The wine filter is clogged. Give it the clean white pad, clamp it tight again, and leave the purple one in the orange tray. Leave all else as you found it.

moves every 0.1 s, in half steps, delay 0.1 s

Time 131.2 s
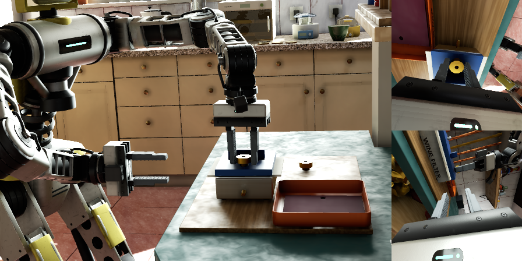C514 R480599581598500481500400501040e412570527 L521599581500600500405500530031e508533651

hold
L500500500500508500500
L500500500500546500500
L500500500500588500500
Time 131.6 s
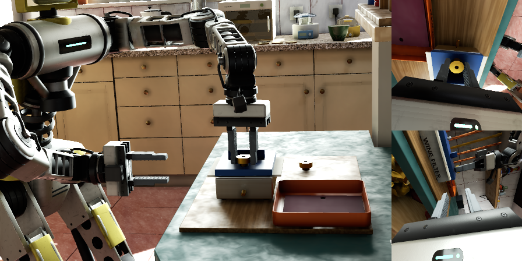C514 R480599581598500481500400501040e412570527 L521599581500600500407500537031e508533651

L500500500500606500500
L500500500500610500500
L500500500500612500500
L500500500500612500500
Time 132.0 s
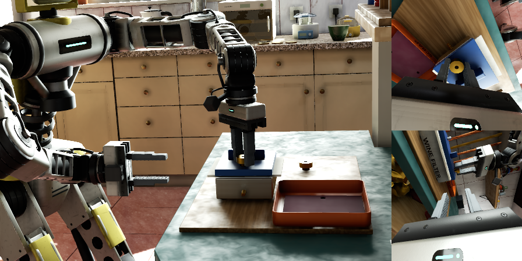C514 R480599581598500481500400501040e412570527 L521599581500600500461500592031e508534651

L500500500500610500500
L500500500500610500500
L500500500500610500500
L500500500500610500500
